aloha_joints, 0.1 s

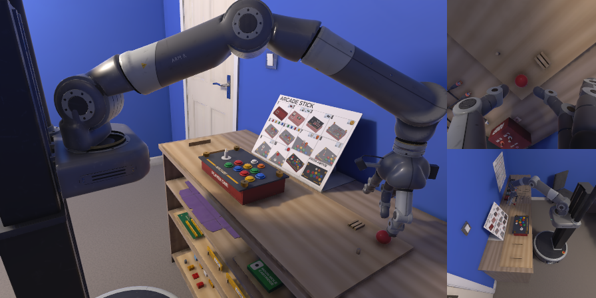R joints 31 62 -13 57 -8 74 -105, 635 -438 83, 0 0 -100, 75 66 0, 48, tips 0 -37 176, 30 120 161, 0 34 178, -30 118 163. Torso joints 750. Base. Camera -5 -688 477, 49 79 -36, 85 -53 1
[0.542, 1.074, -0.226, 0.997, -0.138, 1.288, -1.841, 0.31, 0.000, -0.037, 0.176, 0.030, 0.120, 0.161, 0.000, 0.034, 0.178, -0.030, 0.118, 0.163, 0.750, 0.000, 0.000, 0.000]

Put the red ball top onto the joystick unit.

[0.538, 1.100, -0.232, 1.000, -0.115, 1.254, -1.833, 0.32, 0.000, -0.037, 0.176, 0.030, 0.124, 0.157, 0.000, 0.034, 0.178, -0.030, 0.124, 0.156, 0.750, 0.000, 0.000, 0.000]
